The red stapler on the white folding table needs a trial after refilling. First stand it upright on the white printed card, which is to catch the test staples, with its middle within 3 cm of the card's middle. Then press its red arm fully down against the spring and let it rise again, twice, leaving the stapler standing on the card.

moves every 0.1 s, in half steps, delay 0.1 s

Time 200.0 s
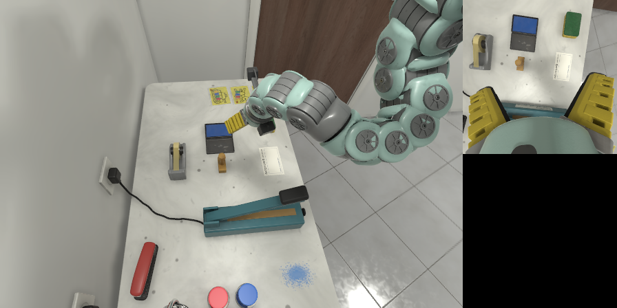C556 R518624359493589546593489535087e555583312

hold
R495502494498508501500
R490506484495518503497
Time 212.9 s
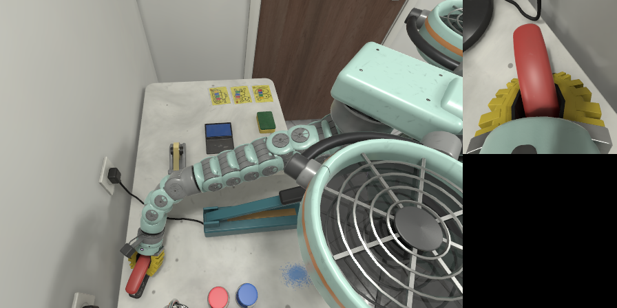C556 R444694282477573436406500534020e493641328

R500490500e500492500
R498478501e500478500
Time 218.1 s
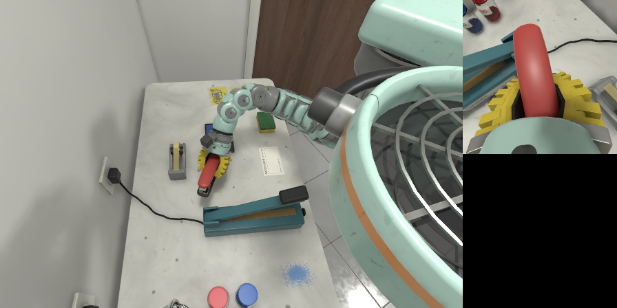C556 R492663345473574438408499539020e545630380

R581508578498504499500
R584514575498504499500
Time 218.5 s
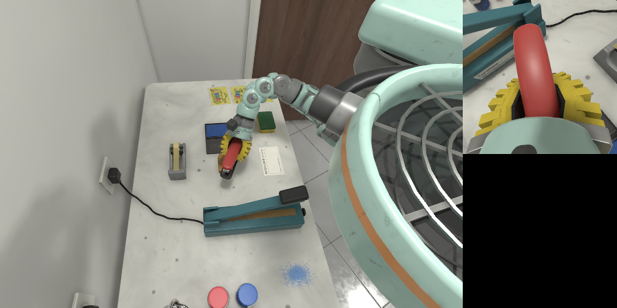C556 R509665361472574438409499541020e562630386

R588528562498506499500
R589534558
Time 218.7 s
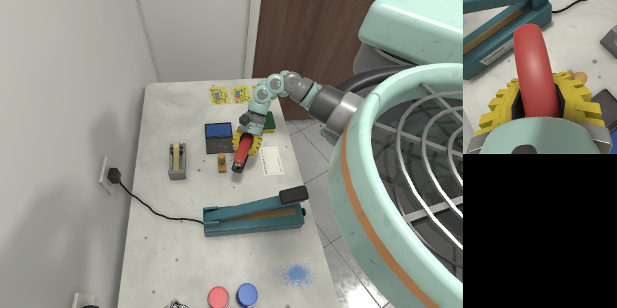C556 R519668368471573438409500542020e570631387

R589542552499504502500
R585552544499504502500
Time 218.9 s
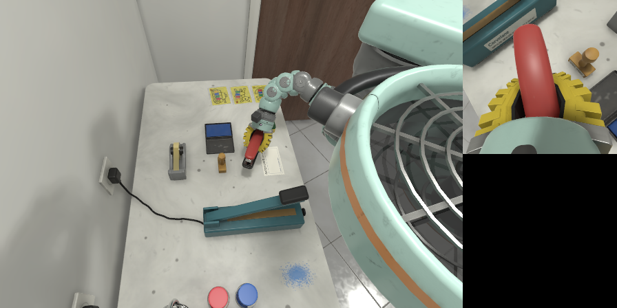C556 R528671373470573439410500544020e578631387

R575560535500504500500
R557562519
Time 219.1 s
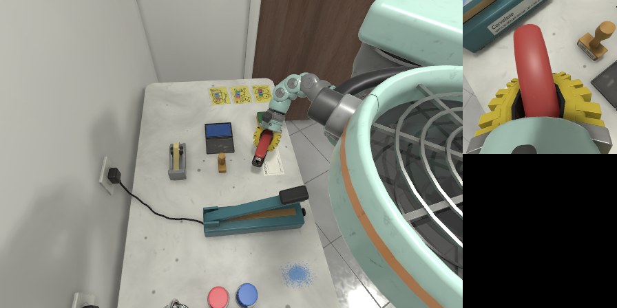C556 R537677378469573439410500545020e584633385

R539558508502502501500
R523546501
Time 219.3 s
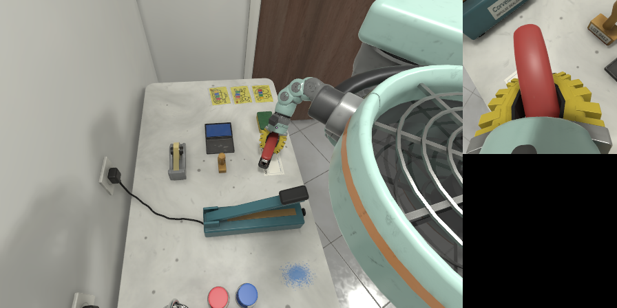C556 R543685379469573439411500545020e587636383

R513530500
hold
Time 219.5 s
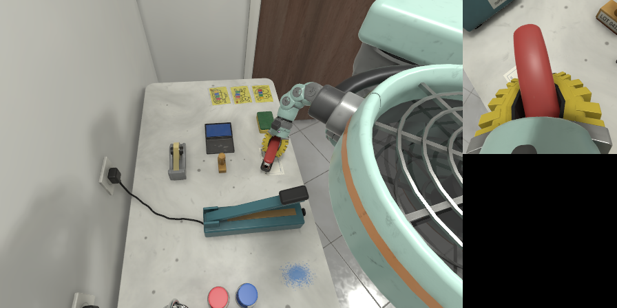C556 R545688379469573439411499545020e587637383

R502502501
hold
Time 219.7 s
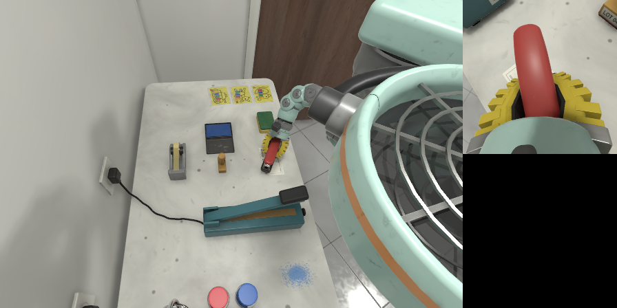C556 R545689379469573440411499545020e587638382

R500500500
hold
hold
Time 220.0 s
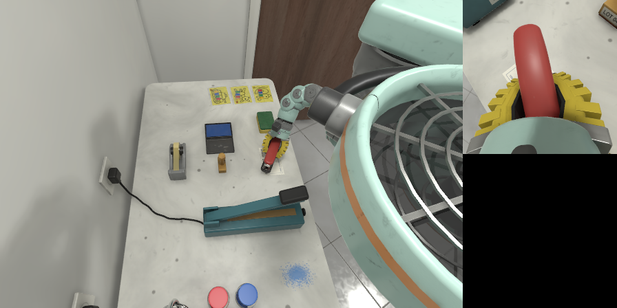C556 R545690379469573440411499546020e587638382

hold
R500500500
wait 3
R500500500
R504504499
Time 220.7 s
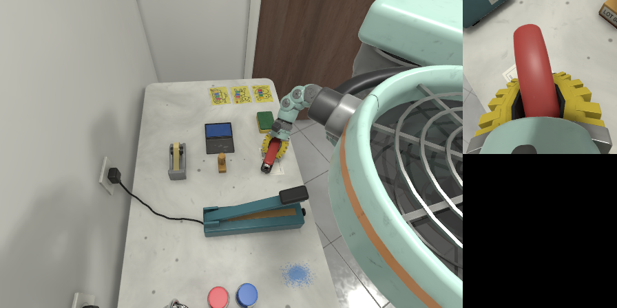C556 R545690379469573440411499546020e587638382

R507506498498502499500
R507508496
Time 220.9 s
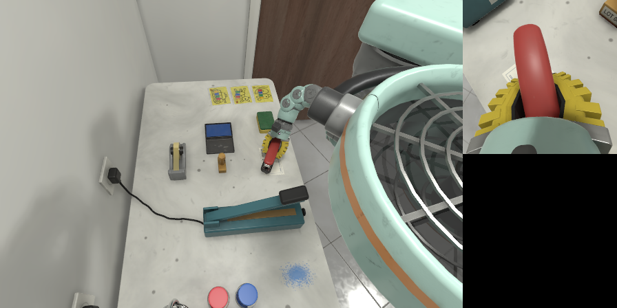C556 R545690379468573440411499546020e588639382

R507508496
R505508497501500498500
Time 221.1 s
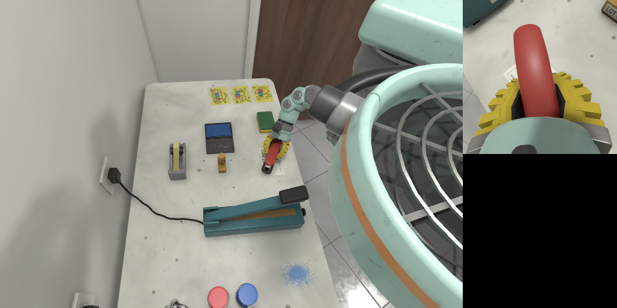C556 R546691378468573439411500546020e588639381

R502510501
R500510500
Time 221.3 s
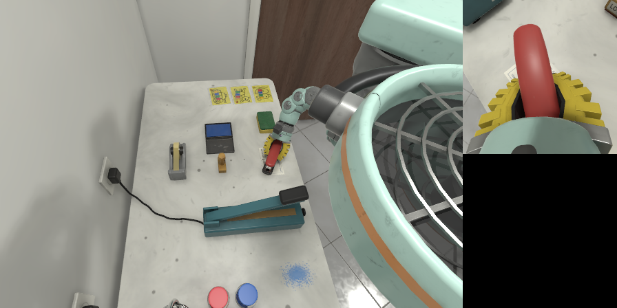C556 R547692378469573439411500546020e588640381

R500510500
R500510500
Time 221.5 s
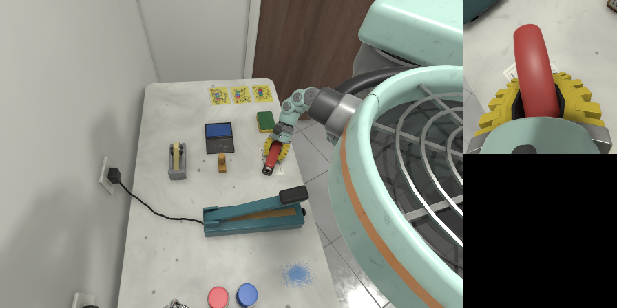C556 R547693378469573439411501546020e588640381

R499510502
R500498500
